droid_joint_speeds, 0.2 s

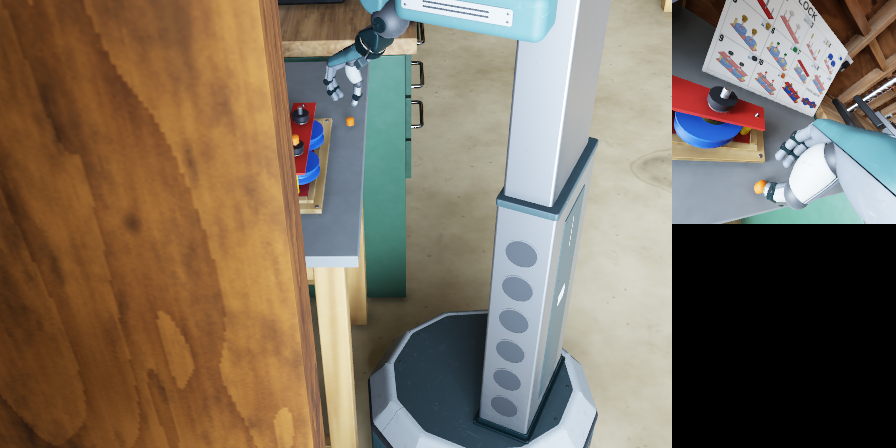R joints 12 81 129 -67 0, 368 -48 933, 0 0 -100, 98 -21 0, 33, tips 15 23 124, 23 71 125, 6 70 125. Torso joints 966. Base. Camera -408 1299 1847, 40 -66 -63, -87 -48 -6

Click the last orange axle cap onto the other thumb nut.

[0.08, 0.24, -0.26, 0.03, -0.01, 0.66, 0.000, 0.000, 0.000, 0.000, 0.000, 0.000, 0.000, 0.000, 0.000, 0.000, 0.000, 0.000, 0.00]
